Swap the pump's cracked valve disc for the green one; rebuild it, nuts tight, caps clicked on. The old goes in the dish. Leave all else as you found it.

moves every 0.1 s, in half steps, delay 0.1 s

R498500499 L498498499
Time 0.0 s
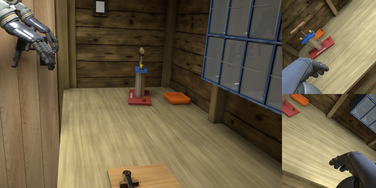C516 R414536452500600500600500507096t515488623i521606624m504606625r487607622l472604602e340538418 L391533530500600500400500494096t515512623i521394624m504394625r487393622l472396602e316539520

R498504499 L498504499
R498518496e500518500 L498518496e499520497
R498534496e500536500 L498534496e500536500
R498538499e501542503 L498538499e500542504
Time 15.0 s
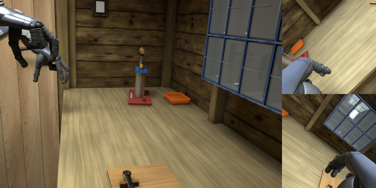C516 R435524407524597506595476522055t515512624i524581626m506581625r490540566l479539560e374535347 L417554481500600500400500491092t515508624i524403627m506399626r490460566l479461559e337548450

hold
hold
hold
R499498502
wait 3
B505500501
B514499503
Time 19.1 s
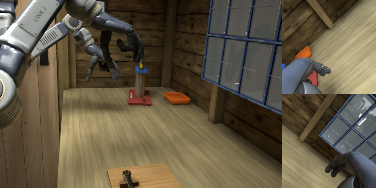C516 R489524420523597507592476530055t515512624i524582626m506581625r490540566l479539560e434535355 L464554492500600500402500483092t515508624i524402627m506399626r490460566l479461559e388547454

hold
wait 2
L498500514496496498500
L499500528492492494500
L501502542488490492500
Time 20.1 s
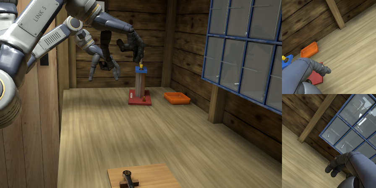C516 R489524420523597507592476530055t515512624i524582626m506581625r490540566l479539560e434535355 L465555506510598485405505469092t515508624i524402627m506399626r490460566l479461559e396546457

L501506582475478483500
L501506582475478483500
L501506580475478483500
L501506580476478485500e559480542
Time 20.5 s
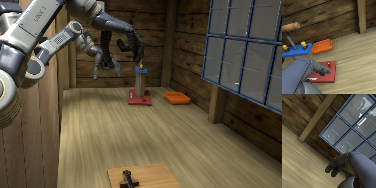C516 R489524420523597507592476530055t515512624i524582626m506581625r490540566l479539560e434535355 L467556523526592469412508452092t515508624i524402627m506399626r490460566l479461559e409543464

L501508580476478485500e556478546
L501508580475478483500e550478552
L501508580475476483500
L501508580474476485500
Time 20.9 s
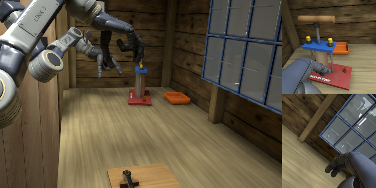C516 R489524420523597507592476530055t515512624i524582626m506581625r490540566l479539560e434534355 L468558541542580458423508437092t515508624i524402627m506399626r490460566l479461559e420539476

L503508578474478485500
L508508572476478485500
L516512563478478485500
L530514551484484489500e523478537
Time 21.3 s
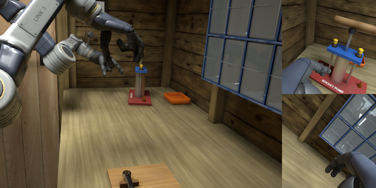C516 R489524420523597507592476530055t515512624i524582626m506581625r490540566l479539560e434535355 L470559557558566452435502424092t515508624i524402627m506399626r490460566l479461559e426535488

L541516541490490494500e519478533
L553518528i500497499e513482524
L563520518e511486518
L562520512e510488514
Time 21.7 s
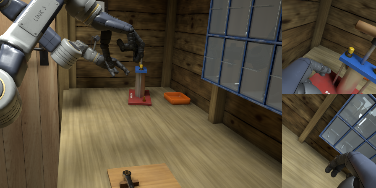C516 R489524420523597507592476530055t515512624i524582626m506581625r490540566l479539560e434535355 L481563566564560451440500420092t515508624i524402627m506399626r490460566l479461559e429530495

L554518508e508490512
L538512505e506492510
L522506503
L508502500
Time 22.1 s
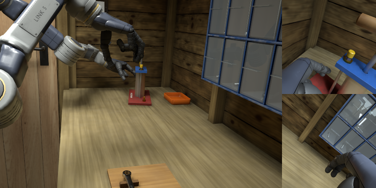C516 R489524420523597507592476530055t515512624i524582626m506581625r490540566l479539560e434535355 L492567568564560452440500420092t515508624i523402627m506399626r490460566l479461559e431529497

hold
hold
hold
L504504496
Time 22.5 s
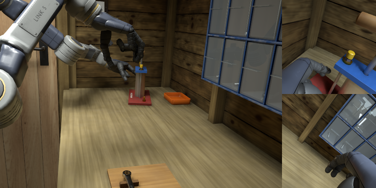C516 R489524420523597507592476530055t515512624i524582626m506581625r490540566l479539560e434535355 L492567568564560452440500420092t515508624i523402627m506399626r490460566l479461559e431529497

L512510490
L521516485
L527522481
L531526477
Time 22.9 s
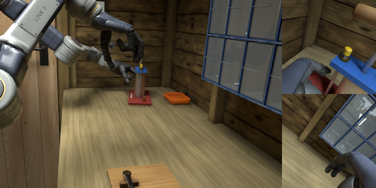C516 R489524420523597507592476530055t515512624i524582626m506581625r490540566l479539560e434535355 L497571565564560452440500420092t515508624i523402627m506399626r490460566l479461559e431529496

L531526475
L529526477
L527524479
L514514486
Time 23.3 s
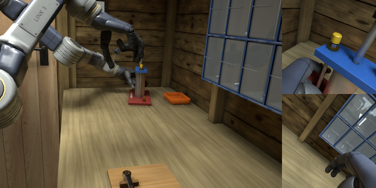C516 R489524420523597507592476530055t515512624i524582626m506581625r490540566l479539560e434535355 L504577560564560452440500420093t515508624i524401627m506399626r490460566l479461559e430530494

hold
Li500497499
L498498498t500496500i500494498m500503500
Lt500495500i500495499m500504500
Lm500504500
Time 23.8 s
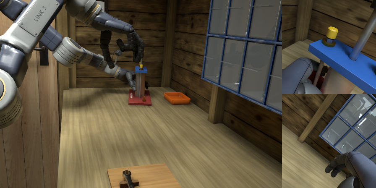C516 R489524420523597507592476530055t515512624i524582626m506581625r490540566l479539560e434535355 L504578560564560452440500420091t515506625i523399626m506400626r490460566l479461559e430530494

Lt500496500m500504500
Lt500495500m500504500
Lt500495500m500504500
Lt500495500m500505500
Lt500496500m500505500
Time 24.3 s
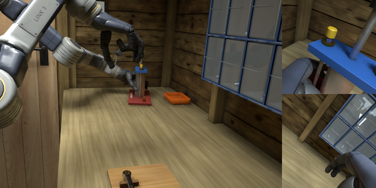C516 R489524420523597507592476530055t515512624i524582626m506581625r490540566l479539560e434535355 L504578560564560452440500420081t515498624i524396625m506407626r490460566l479461559e430530494

Lt500495500m501505500
Lm501505500
Lt500496500m500505500
Lt500496500m500505500
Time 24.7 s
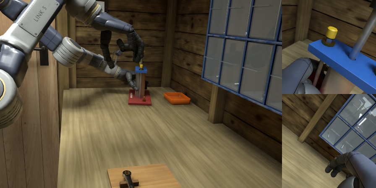C516 R489524420523597507592476530055t515512624i524582626m506581625r490540566l479539560e434535355 L504578560564560452440500420073t515493624i524396625m507414626r490460566l479461559e430530494

Lm500505500
Lt500496500m500505500
Lm500505500
Lt500501500m500505500
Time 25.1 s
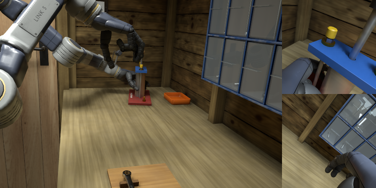C516 R489524420523597507592476530055t515512624i524582626m506581625r490540566l479539560e434535355 L504578560564560452440500420067t515490625i524396625m506420626r490460566l479461559e430530494

Lm500506500
Lm500506500
Lm500506500
Lm500506500
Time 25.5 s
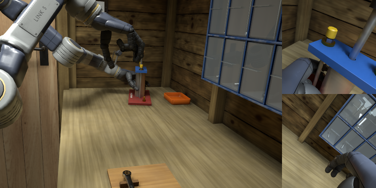C516 R489524420523597507592476530055t515512624i524582626m506581625r490540566l479539560e434535355 L504578560564560452440500420064t515491625i524396625m506427626r490460566l479461559e430530494

Lm500506500
Lm500506500
Lt500493500i500506502m500504499r500500499
Lt501477497i499514503m499511495r500500497l500500498
Lt502463492i499521504m499517492l501500497
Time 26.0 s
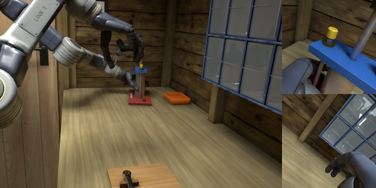C516 R489524420523597507592476530055t515512624i524582626m506581625r490540566l479539560e434535355 L504578560564560452440500420060t515490625i524399626m506430626r490460566l479461559e430530494

Lt503461490i499519502m499519491r500500497
Lt503460489i500512500m499523490r500500497l501499497
L496498496r500500497
L494498494t503460488i500503499r500500497l500500498
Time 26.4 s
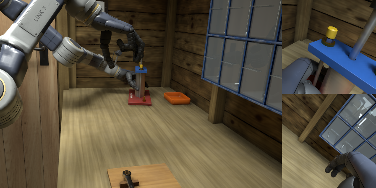C516 R489524420523597507592476530055t515512624i524582626m506581625r490540566l479539560e434535355 L504578560563560451439499421048t515487624i523416628m506430625r490460562l479460556e430530494

L494498494i500501500m500524490r500500497l500500498
hold
Lt503463489m499526489r500499497l500499498
hold
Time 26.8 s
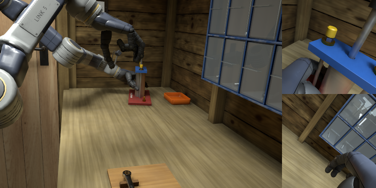C516 R489524420523597507592476530055t515512624i524582626m506581625r490540566l479539560e434535355 L504578559564560451440500420049t516485624i523414627m507429626r490460559l479460553e430530493

hold
Li500505500r499499499l500499499
hold
hold
Lt503463489r500498499
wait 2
L496498488
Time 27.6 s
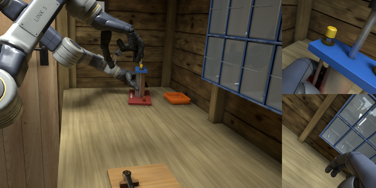C516 R489524420523597507592476530055t515512624i524582626m506581625r490540566l479539560e434535355 L504578559564560451440500420048t515485624i522415627m504429626r490457556l478458551e430530493

L499498478
L499500468
L501500458e499500468
L504500440i500511501m501524491l500500499
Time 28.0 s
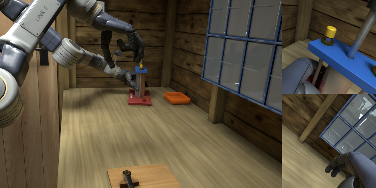C516 R489524421523597507592476530055t515512624i524582626m506581625r490540566l479539560e434535355 L504578558565559452441500419049t514483624i522411627m504427626r490457556l478458551e430530490

L509500420
L513500412
L515498416
L515498422e488502440
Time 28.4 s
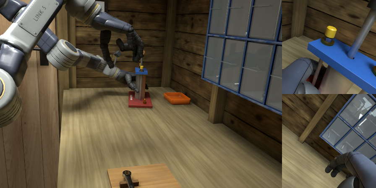C516 R488524420523597507592476530055t515512624i524582626m506581625r490540566l479539560e433535355 L505578546564560452441499419048t515484624i522414627m505427626r490457556l478458551e427532478

L515498424e486500441
L515498422e482500443
L513498418e480498443
L513498416502502500500
